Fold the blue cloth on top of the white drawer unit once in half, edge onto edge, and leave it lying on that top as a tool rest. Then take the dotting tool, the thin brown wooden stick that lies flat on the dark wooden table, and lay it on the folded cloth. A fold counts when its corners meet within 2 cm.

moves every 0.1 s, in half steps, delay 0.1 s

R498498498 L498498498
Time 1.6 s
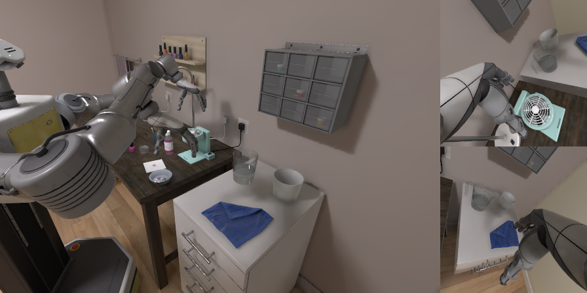C528 R464587406500600500600500509104t509490633i525612635m507613635r489613631e441550318 L466582507500600500400500491104t509510633i525388635m506387635r489387631e382579553

R498500498
R492502503506502503500
R483508512513504511500e502512496
R474514521522506518500e501516494
R463516530531508527500e501524490
R451516537540512536500e501532486
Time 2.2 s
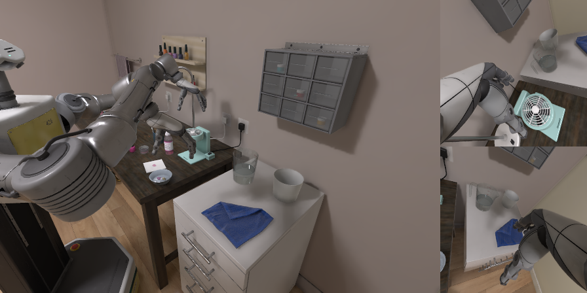C528 R461589409493599508600506507104t509490633i525612635m507613635r489613631e441551317 L466582507500600500400500491104t509510633i525388635m506387635r489387631e382579553

R442510546549518545500e498534484
R437500552554526557500e498540480
R431486555559532571500e498552480
R433466555563540584500e496556476
R443446552564548596500e493560471
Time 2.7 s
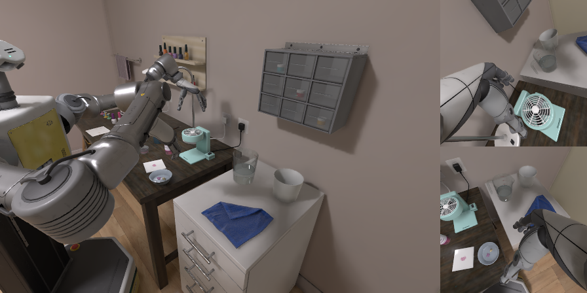C528 R445589423459576551588547500104t509490633i525612635m507613635r489613631e441560313 L466582507500600500400500491104t509510633i525388635m506387635r489387631e382579553

R462426546563556610500e491564471 L498498496
R489406535561562627500e487564471
R524398518558564641500e483576470
R562396498555566653500e479574468
R600414476550564666500e475576466
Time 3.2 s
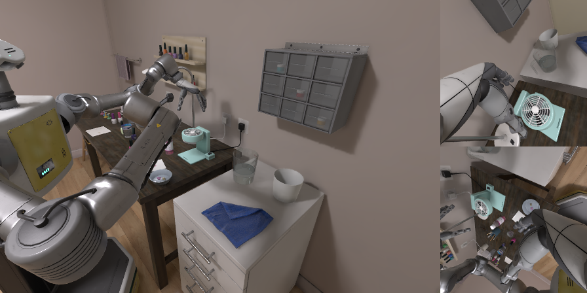C528 R439566436466489593508599514104t509490633i525612635m507613635r489613631e438574306 L466582507500600500400500491104t509510633i525388635m506387635r489387631e382579553

R636438456549562676500e470576465
R659466440550558678500e471572471
R660486434551552672500e476556478
R645492442552546658500e487534491
R617492460546544636500
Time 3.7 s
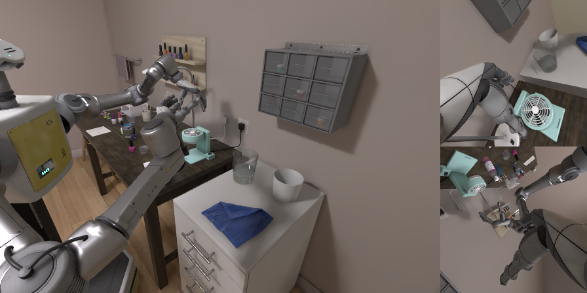C528 R477551425562474574425512566104t509490633i525612635m506613635r489613631e432588298 L466582507500600500400500491104t509510633i525388635m506387635r489387631e382579553

R586496479536540619500
R563510492527538608500e518476522
R542532496518536603500e518476524
R520556498510534600500e516476521
R503570492503534594500e514472517
